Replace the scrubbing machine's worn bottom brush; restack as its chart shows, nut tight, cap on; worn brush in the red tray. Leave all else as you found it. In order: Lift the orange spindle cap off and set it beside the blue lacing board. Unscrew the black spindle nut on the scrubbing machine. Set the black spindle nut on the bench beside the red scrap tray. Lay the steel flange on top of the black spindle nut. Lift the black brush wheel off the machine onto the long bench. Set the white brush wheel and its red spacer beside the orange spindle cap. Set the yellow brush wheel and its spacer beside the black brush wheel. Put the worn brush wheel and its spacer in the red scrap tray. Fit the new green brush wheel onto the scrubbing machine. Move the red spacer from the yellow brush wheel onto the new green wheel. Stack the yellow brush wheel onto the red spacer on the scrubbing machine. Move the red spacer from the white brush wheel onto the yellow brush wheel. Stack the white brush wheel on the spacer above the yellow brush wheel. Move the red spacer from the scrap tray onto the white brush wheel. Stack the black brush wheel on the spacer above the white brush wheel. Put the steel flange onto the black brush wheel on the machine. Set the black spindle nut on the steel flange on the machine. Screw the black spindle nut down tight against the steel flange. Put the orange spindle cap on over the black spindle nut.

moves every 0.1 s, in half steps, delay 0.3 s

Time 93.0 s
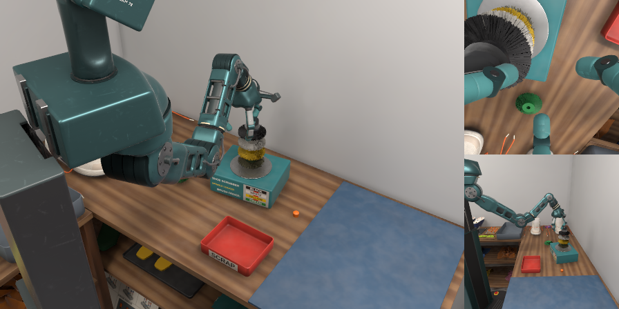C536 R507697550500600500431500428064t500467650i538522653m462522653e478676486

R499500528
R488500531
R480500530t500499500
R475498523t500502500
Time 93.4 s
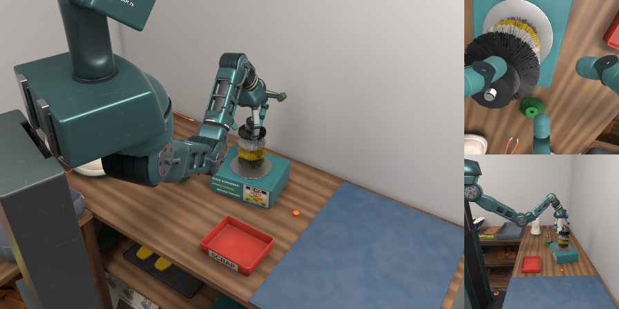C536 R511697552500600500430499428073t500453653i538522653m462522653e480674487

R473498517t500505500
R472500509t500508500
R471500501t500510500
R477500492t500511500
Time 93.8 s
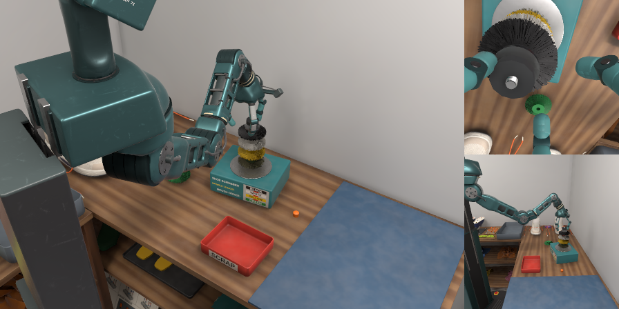C536 R509697558500600500430500428078t500446653i538522653m462522653e478670490

R483500483t500511499
R491500474t500511499
R502500469t500511499
R515498467t500507499
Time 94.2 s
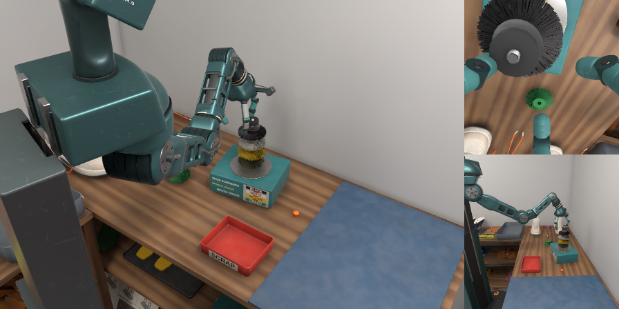C536 R503697560500600500431500428076t500449653i538522653m462522653e476671491

R528500464
R539500469t500498500
R541500478t500493501
R537504490t500489502
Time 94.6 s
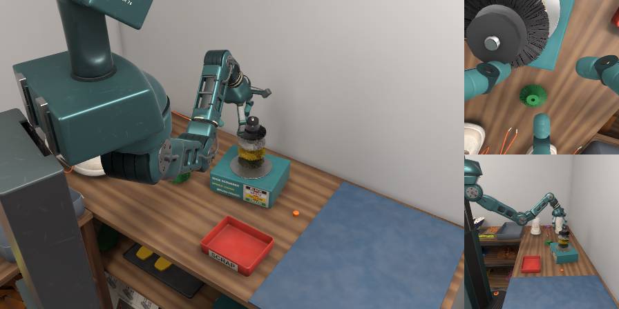C536 R501697556499600500432500426067t500462652i538522653m462522653e475674488

R530506503t500487502
R521504512t500486502
R513502518t500486502
R506500525t500489502
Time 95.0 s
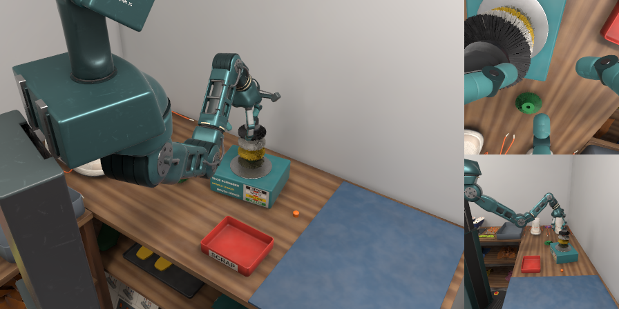C536 R508696550500600500431500428065t500466650i538522653m462522653e478676486

R499500528
R490500530
R483500527t500500499
R485500516t500503500
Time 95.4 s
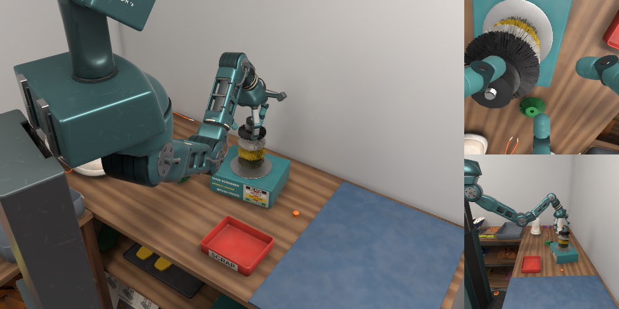C536 R511697552500600500430499428074t500453653i538522653m462522653e480674487

R495500504t500506500
Rt500508500
Rt500509499
Rt500510499
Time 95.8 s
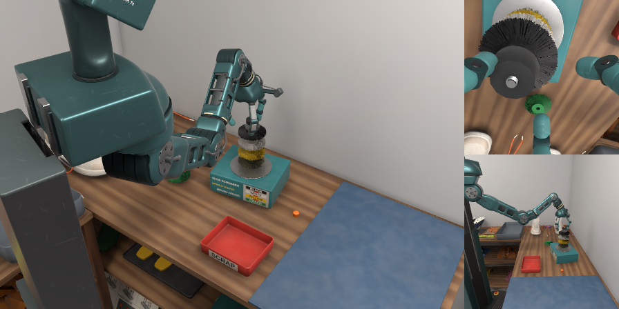C536 R509697558500600500431500428078t500447653i538522653m462522653e479671490

Rt500511499
Rt500511499
R495500496500502500500t500512498
R499500498500512500500t500513498
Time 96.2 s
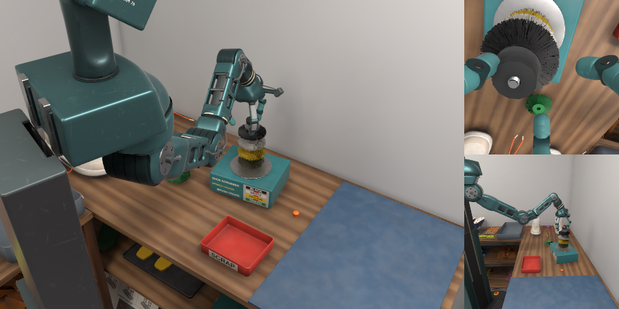C536 R509697558500600500431500428076t500449653i538522653m462522653e479671490

R501498502498524501500t500504499i498499500m503498500
R502498503498532501500t500500499i496497500m505497500
R504498505500534500500t500498500
R506498508500534500500t500498500i496497500m505497500
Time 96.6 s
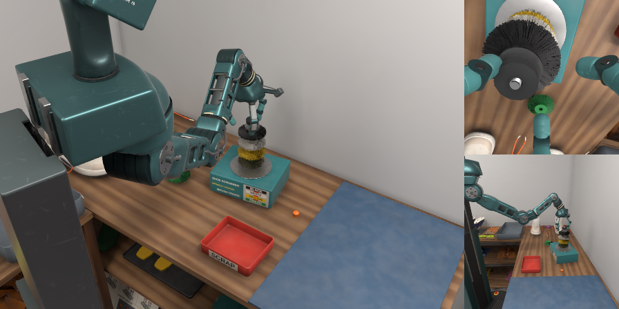C536 R510697558500600500428500431074t500452653i538522653m462522653e479670490

R509500508500534500500i495497500m504497500
R509500508500534500500t500501500i499499500m501499500
R509500508500534500500t500506499i495497498m506497498
R509498508500532500500t500502500i498499500m501499500
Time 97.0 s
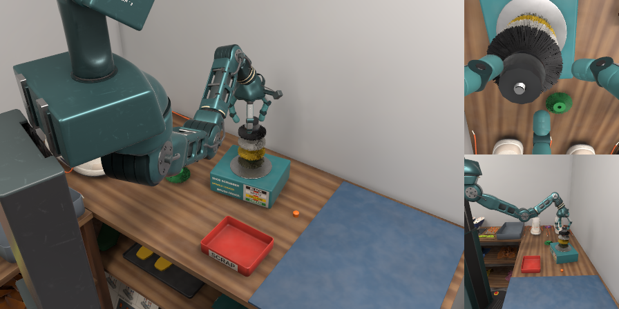C536 R511696559499600500413499450067t500452652i534520653m467519653e478666493

R508500507499532498500t500506500
R506500505499532498500t500510501
R505500506500528500500t500503500i496498499m505497499
R504500505500518500500t500507499i488493497m514492496
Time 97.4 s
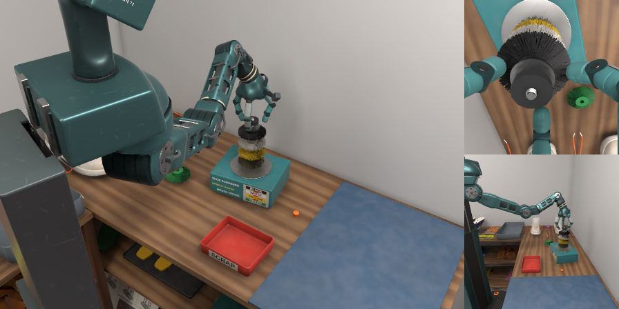C536 R512697561499600500404499470059t500455652i530517652m471517652e478660496

Rt500503500i496498500m504498500
R501498502t500504500i498499501m502499501
Rt500504500i499499501m497502501
R502500499t500504500
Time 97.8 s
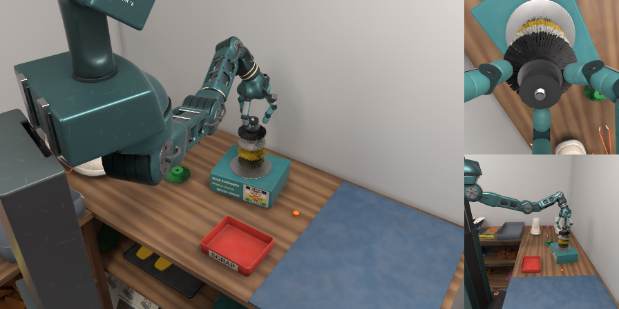C536 R514697563500600500400499493048t500462652i526515651m476514651e479652499

Rt500504500i496498500
Rt500504500
Rt500504500i499500500
Rt500504500i501501500
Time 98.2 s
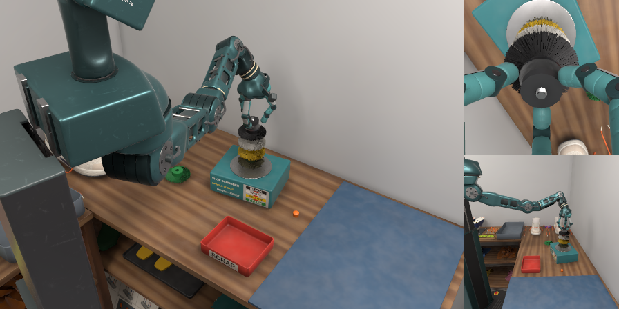C536 R514696563500600500400500493041t500468652i522513652m475514652e479652499

Rt500504500
Rt500504500
Rt500504500
Rt500503499i494497498m506497498
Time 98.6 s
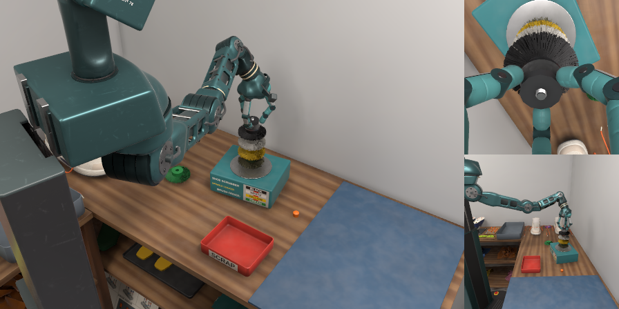C536 R514696563500600500400500493038t500472652i521512652m474515652e479652499

Rt500506497i490494496m510494496
Rm509495497
Rt500507497i490494495m509495496
Rt500508497i488493495m511493496
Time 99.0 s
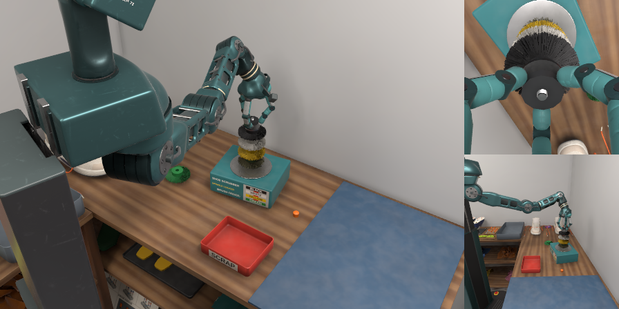C536 R514697563500600500400500493035t500476652i521512652m476514652e479652499

Rt500509496i487492494m512493495
R500498500500498500500
R500498500500488500500
R500500500500476500500
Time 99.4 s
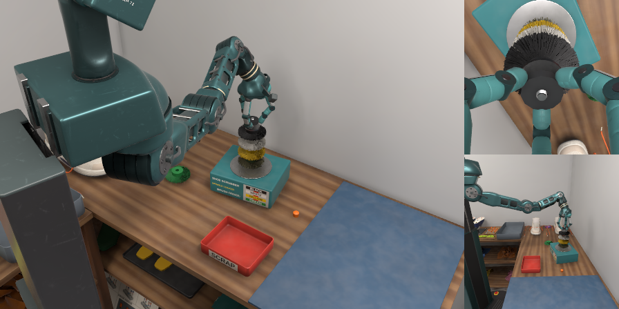C536 R514697563500600500400500493033t500476651i520512652m477513651e479652499

R498500501500460500500
R498500501501446502500
R499500498501440502500
R499500498500440500500t500510496i486491493m514491494
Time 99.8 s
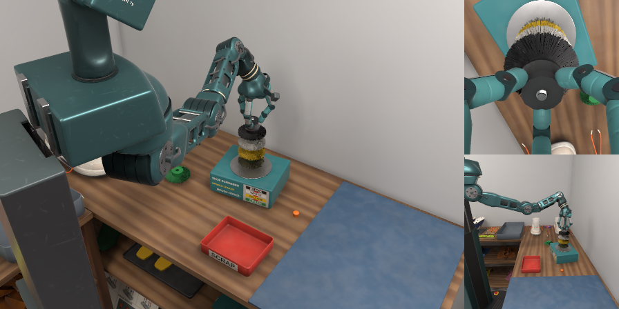C536 R514697563500600499401500484033t500476651i520512652m477513651e479654498

R497500500500440500500t500512496i484490492m516490493
R497500500500442500500t500513494i482489490m518489491
R499500498500452500500i482489490m517489491
R499498498501464502500i482488490m517489491
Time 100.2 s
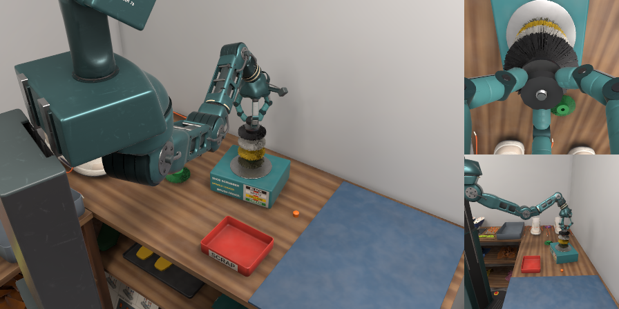C536 R514697563500600499420499440032t500476651i520512652m477513651e480662494

R498488497501480502500i482489491m517489492
R498476497t500511496i485490492m515490493
R497462500t500509497i488491494m512491495
R496454498t500511496i485490492m514490493
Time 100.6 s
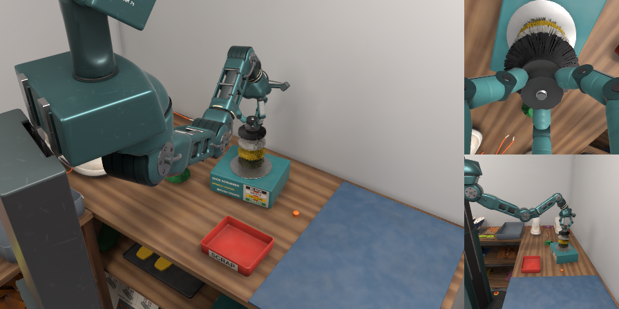C536 R514696563500600500443500418032t500477651i520511651m477513651e483665492

R498466497t500509496i488491494m512491494
R500486497t500508497i489492495m512491495
Ri489491495m512491495
R501500502i488491494m512491495
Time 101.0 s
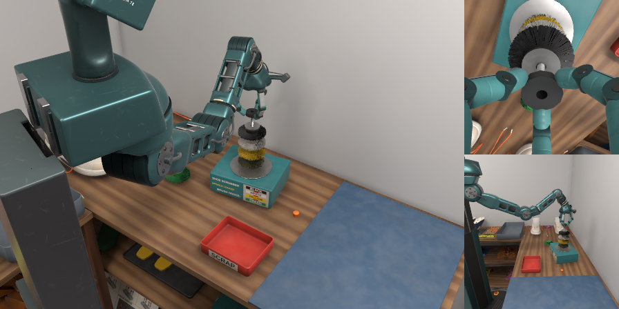C536 R514688563500600500444500417032t500477651i520511651m477513652e484662493

Ri488491494m512491495
Ri488491494m512491494
R493498490i488491494m512491494
R478494474500502500500i488491494m512491494
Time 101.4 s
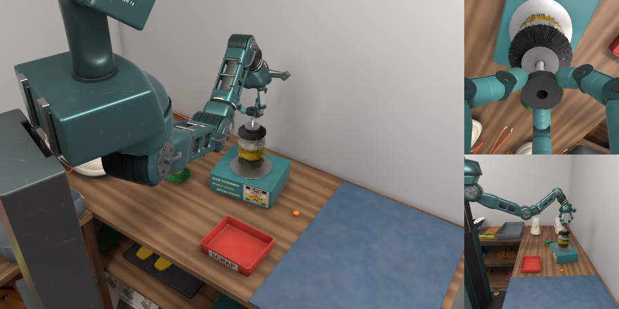C536 R514688563499600500444500417033t500476651i520512652m477513652e484661494

R461496454500506500500i488491494m511491495
R444500434500510500500t500509496i487490493m512490494
R436514423498514501500t500511496i485489492m514489493
R437538425497518500500t500512495i483488491m516488492
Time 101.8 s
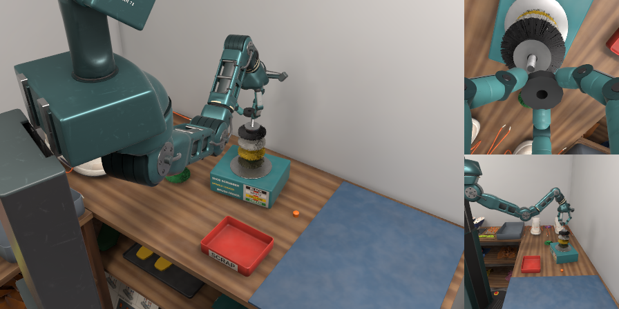C536 R511687559500600500443500418033t500476651i520512652m477513652e483664493

R447566437497520500500t500513495i483487490m517487491
R461588454498518501500i483487490m517487491
R472600466498518501500t500511496i485489492m515488493
R476602471498518501500t500507497i489491494m511490494
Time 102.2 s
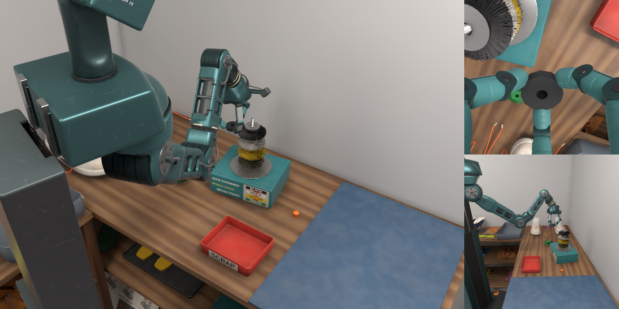C536 R497692544500600500434501425032t500477651i520511652m477513652e475678485

R477602472498518501500i489491494m511490494
R477602472500518500500t500508497i489490494m511490494
R475604473500516500500i489490494m511490495
R478604474500516500500i489490494m511490495
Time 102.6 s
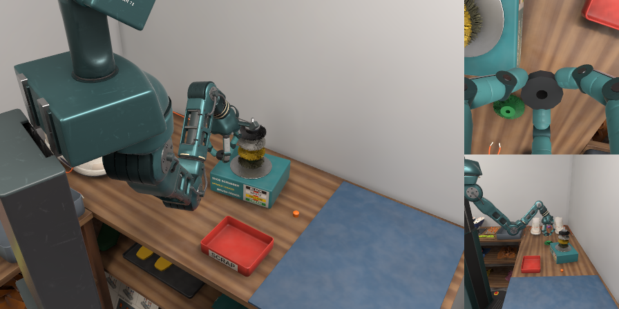C536 R491714537499600500425499434032t500476652i520511652m477513652e467692473

R482600479500514500500i489490494m511490495
R488596484500512500500i489490494m511490494
R492588489i488490494m512489494
R495580494500504500500t500511495i486488492m514488492
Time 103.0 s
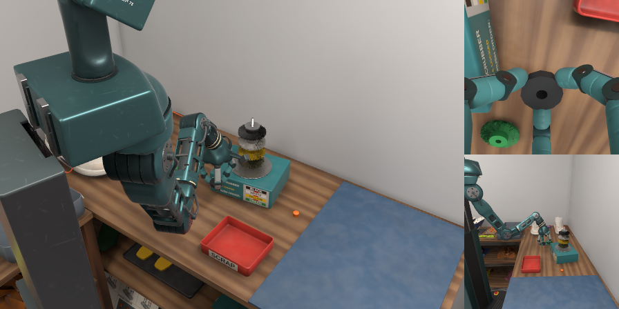C536 R486734531499600500418499443033t500476652i520511652m477513652e463700461

R498564497t500512495i484487491m516487492
R499542498t500513494i483487490m517486491
R500522500502500499500t500507497i490492495m510492495
R501510502t500501500i499499500m501499500
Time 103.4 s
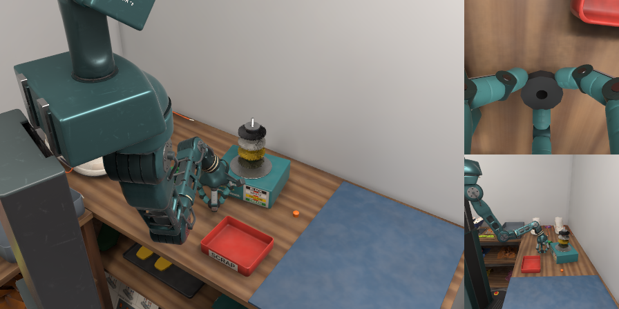C536 R484755529499600499414499449032t500477651i520511652m477513651e461703455

Rt500499500i501500500m499500500
Rt500498500i501501500m499501500
Rt500498500i501501500m499501500
Rt500497500i502501500m498501500
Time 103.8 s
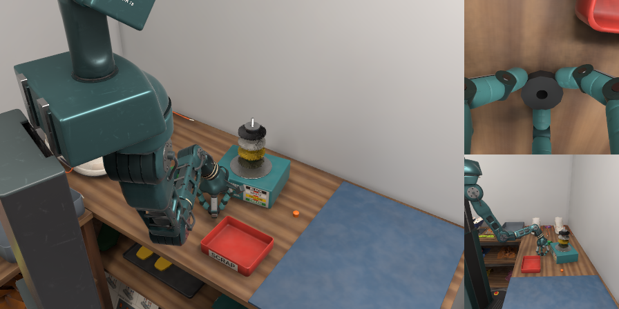C536 R484760529500600500414499449034t500476652i521512652m476514652e461703454

Rt500496500i503502500m497502500
Ri504503500
Rt500497500i504502500m499501500
R500492500t500495500i505503500m498501500
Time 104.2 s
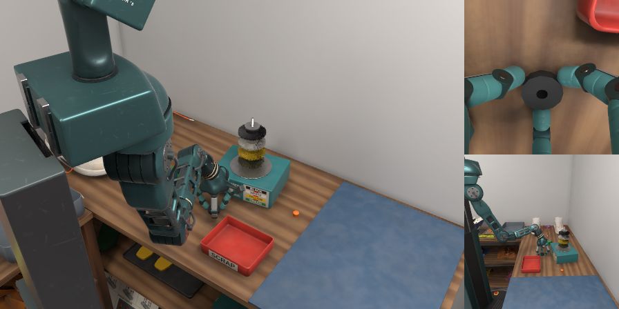C536 R484760529500600500414500449039t500473652i523513652m474515652e461703455

R499470498t500492500i507504500m495503500
R500444500
R504416505500502500500
R506400508500504500500i502501500
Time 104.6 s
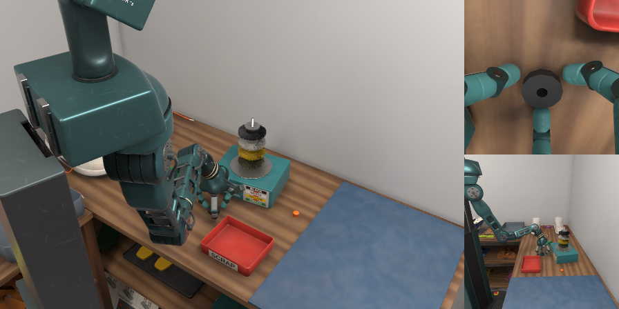C536 R484758529500600500414500449049t500467652i528516652m471517652e461703454

R509396513500504500500
R516398518498504501500
R519398523498504501500
R521398525500504500500
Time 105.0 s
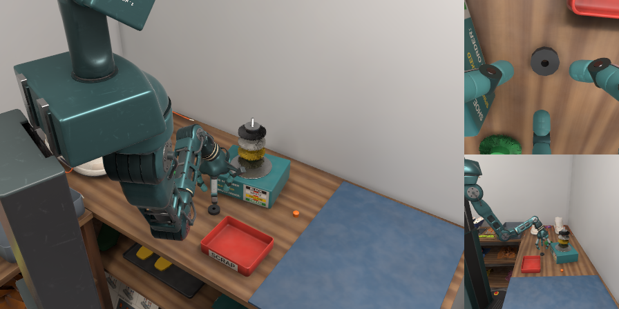C536 R485739530500600500413500450059t500462652i533519652m467519652e461702457

R522400526499504498500
R522400526497504500500
R522400526498506501500
R525400527500506500500
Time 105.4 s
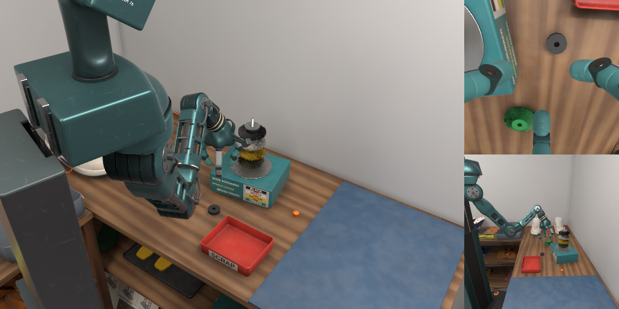C536 R489717535500600501412500453060t500462652i533519652m467519652e464695469

R526402528500504500500
R530412535500504500500
R540436548500504500500
R549466561500504500500
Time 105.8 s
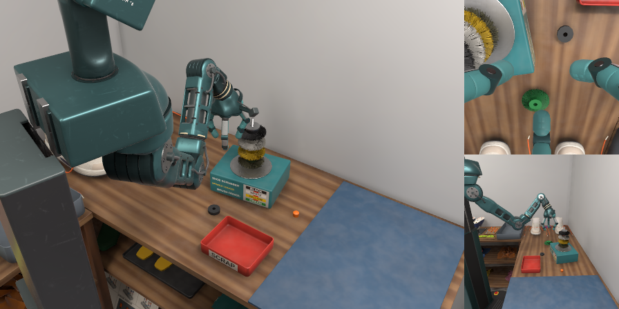C536 R495695541500600500410500456060t500462652i533519652m467519652e468683483

R559496571500504500500
R560514572502504499500
R551518559
R532512541
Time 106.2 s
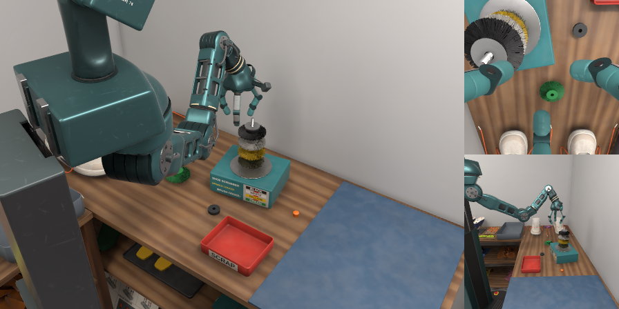C536 R504684552499600499409499459060t500462652i533519652m467519652e474668493

R516506518
R504502505
hold
hold
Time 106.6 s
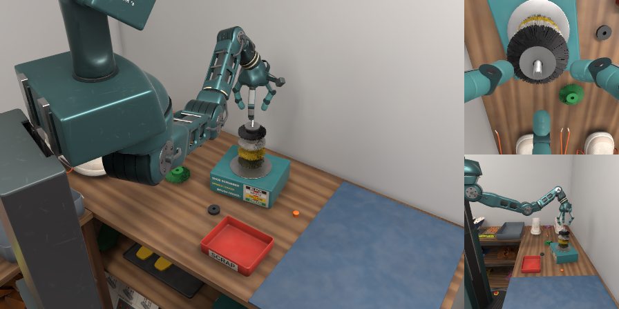C536 R513687562499600499408499460060t500462652i533519652m467519652e480655498

R500520503500502500500
R500540503
R500556500
R500558500
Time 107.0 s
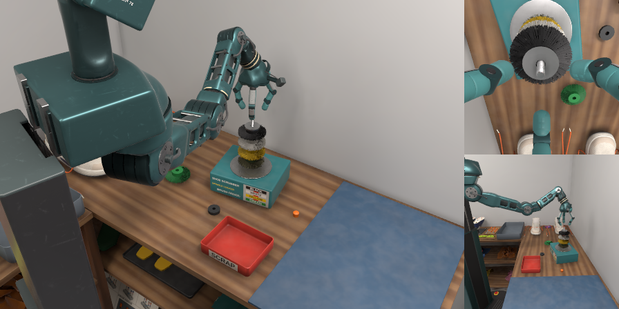C536 R514687563500600500408500460060t500462652i533519652m467519652e480655498

R500546500
R500528500t500501500i498499500m502499500
R500516497t500504500i496498500m504498500
R502506499
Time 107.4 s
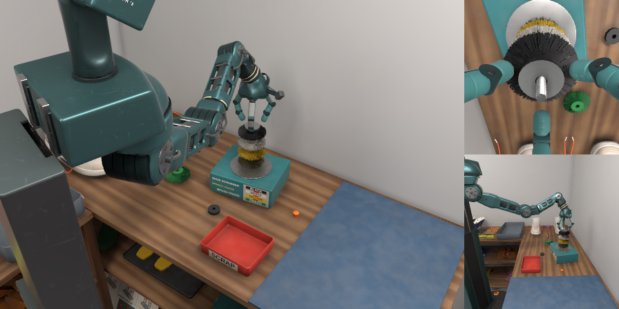C536 R514699563500600499408500461060t500462652i533519652m467519652e479660496

R500500500t500503500i496498500m503498500
R500500500t500503500i496498500m503498500
Rt500503501i496498501m503498501
R500500500t500503501i496498501m503498501
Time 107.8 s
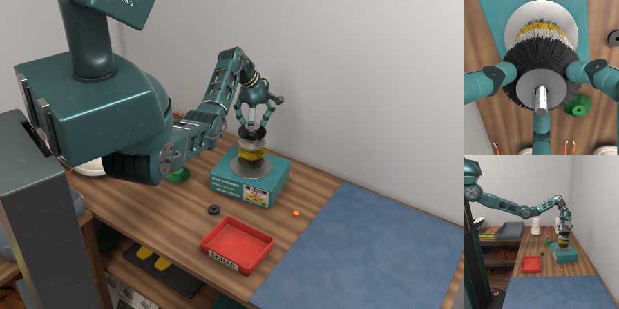C536 R514702563500600500408500461052t500466652i530517652m470517652e479661495

Rt500504500i496497500m504498500
Rt500505500i495497500m502499500
Rt500502500i497498499m503498499
Rt500505498i493496497m508496497
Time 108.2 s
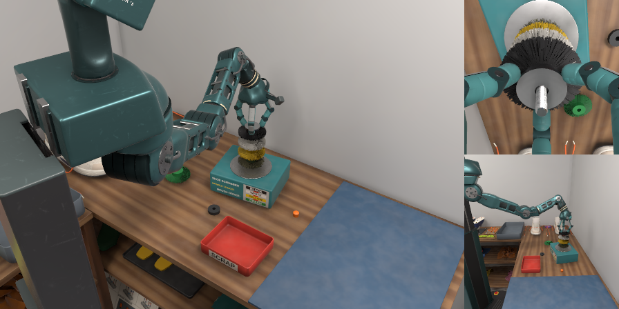C536 R514702563500600500408500461045t500469653i526515653m473515653e479661495

R500498500t500504498i494497497m507496497
R500486500
R500472500i494496498
R500454500t500505498i493496497m507496498
R500442500i492495497
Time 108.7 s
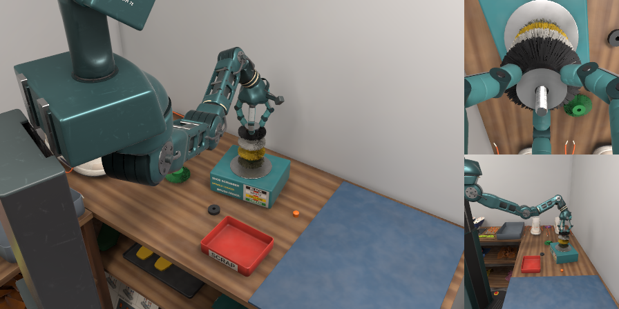C536 R514702563500600500408500461042t500470652i524514653m474515652e479661495

R500446500
R499460498
R499478498
hold
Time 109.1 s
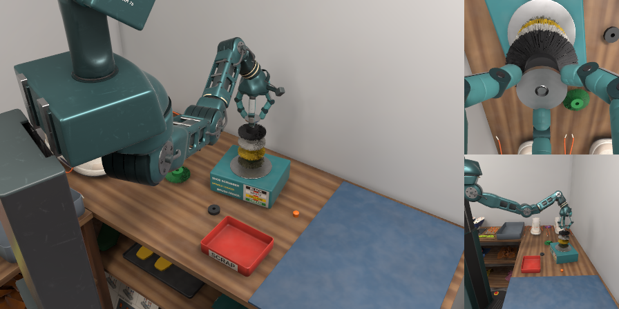C536 R514693563500600500408500461042t500470652i524514653m474515652e480658497

hold
hold
R487496482
R469492461500498500500
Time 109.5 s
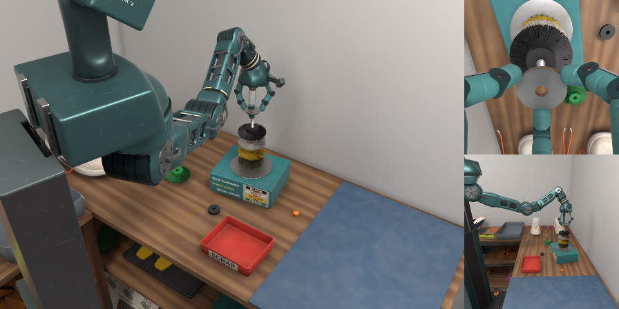C536 R514687563500600500408500461042t500470652i524514653m474515653e480655498

R448496439500496500500
R436504426500496500500
R434528424500496500500
R442552431498494501500
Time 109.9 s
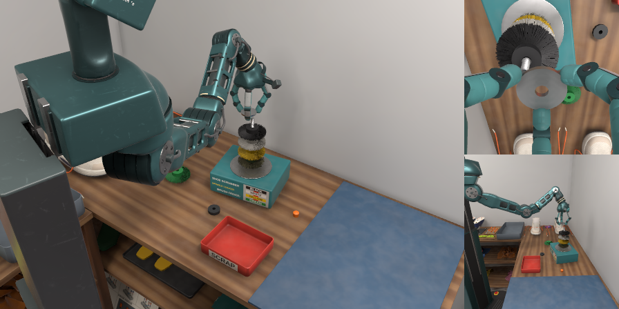C536 R509686558500600500408500460042t500470652i524514653m474515653e478660496

R455578446497494502500
R468594459498494501500
R472600469498494501500
R474600472498494501500
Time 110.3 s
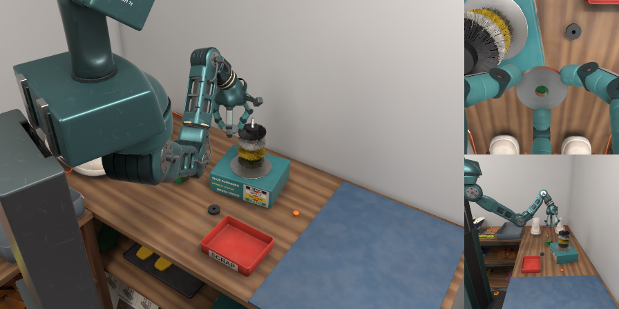C536 R496694543500600501410501457042t500470652i524514653m474515653e471677487

R477602472500494500500
R477602472500494500500
R478602474500496500500
R481600477500496500500
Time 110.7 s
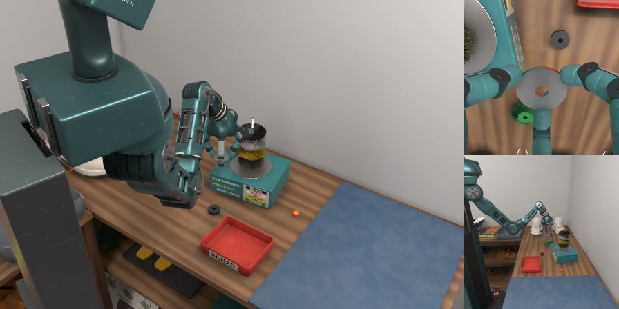C536 R490716536500600500412500453042t500470652i524514653m474515653e466691474

R484596482500496500500
R488590487
R494582492
R498570497
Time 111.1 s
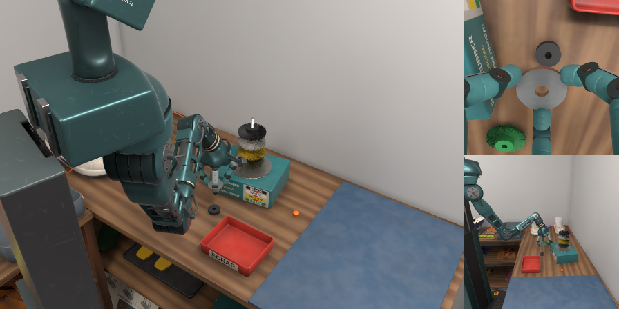C536 R485738531500600500414499450042t500470652i524514653m474515653e462700461

R499548498
R500528500502498499500t500504499i494497498m506496498
R500514500t500501500i498499500m502499500
Rt500499500i501500500m499500500
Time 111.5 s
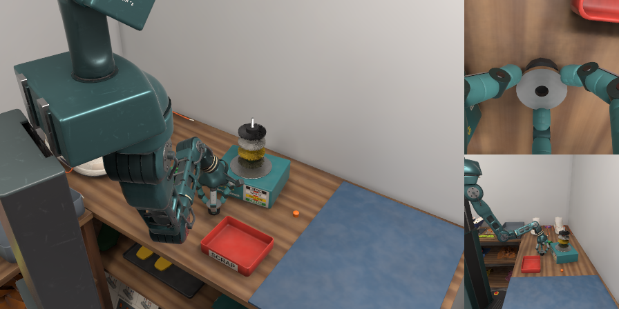C536 R484755529500600499414499449042t500470652i524514653m474515653e461703455

R500500500t500499500i501501500m499501500
Rt500498500i502501500m498501500
Rt500498500i502501500m498501500
Rt500495500i505503500m496502500
Rt500497500
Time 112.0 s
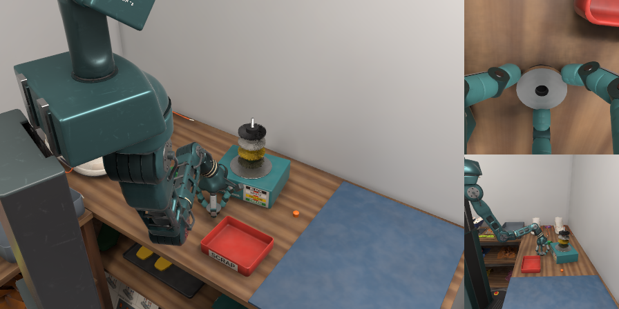C536 R484758529500600500414500448045t500469652i526515653m473516653e461703455

Rt500498500
R500498500
R500480500m500500499
R500456500500502500500
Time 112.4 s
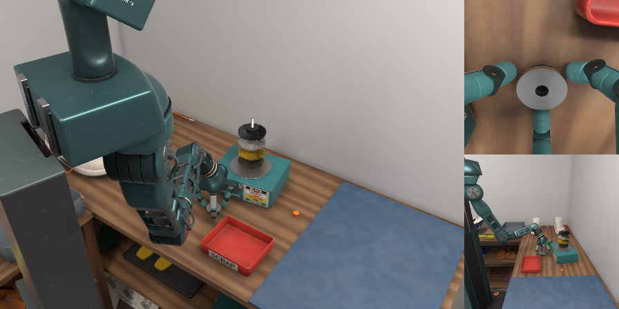C536 R484758529500600500414500448054t500465652i530517653m469518653e461703454

R504428502
R506406505500502500500
R510398510498504501500
R512398516498504501500
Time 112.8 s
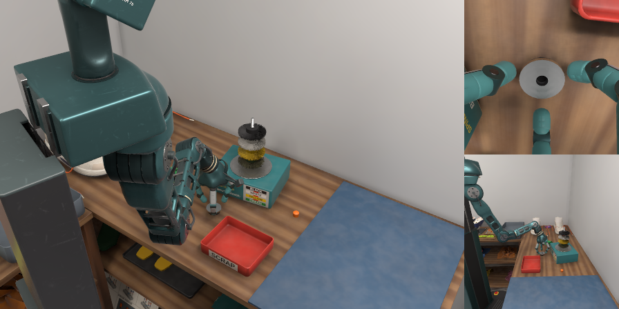C536 R484751529500600500414500449055t500464652i531518653m469518652e461703455

R518400521500504500500
R521400525500504500500
R522402526498504501500
R522402526498506501500
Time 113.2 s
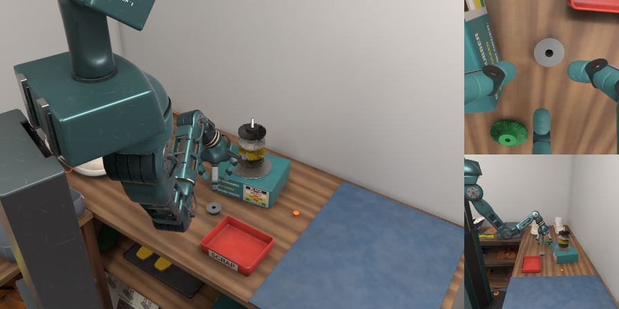C536 R486729532500600500413500451055t500464652i531518653m469518652e462699462

R523402525500506500500
R525400527499504498500
R524404529499504498500
R526408533500504500500
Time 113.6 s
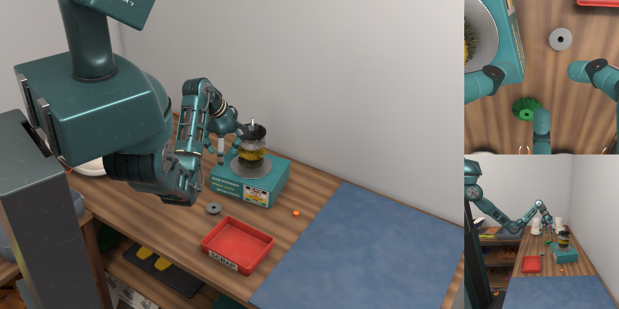C536 R491708537499600500411500455055t500464652i531518653m469518652e466690475

R538430544500506500500
R549456556
R559488566500504500500
R563510573
